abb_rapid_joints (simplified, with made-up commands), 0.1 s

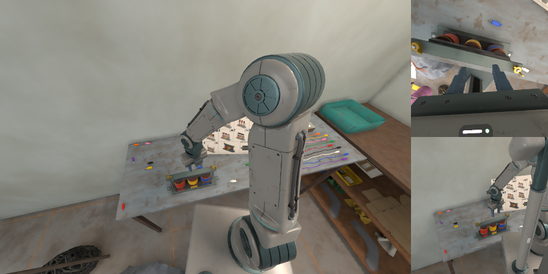R joints -18 20 26 131 -17 33 19, 336 243 200, 0 0 -100, 61 -79 0, 48. Torso joints 603. Base. Head 6 49. Camera 1 158 812, 66 7 -75, 10 -99 0
MoveAbsJ [-17.9,19.9,26.4,130.7,-16.6,32.5,19.3], v10, fine, tool0;
g_MoveTo 47.9;
Set_torso [602.8];
Set_base [0.0,0.0,0.0];
Set_head [5.8,48.7];

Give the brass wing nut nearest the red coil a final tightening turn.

MoveAbsJ [-22.8,22.2,28.8,127.2,-19.0,34.6,17.9], v300, fine, tool0;
Set_head [5.9,48.7];
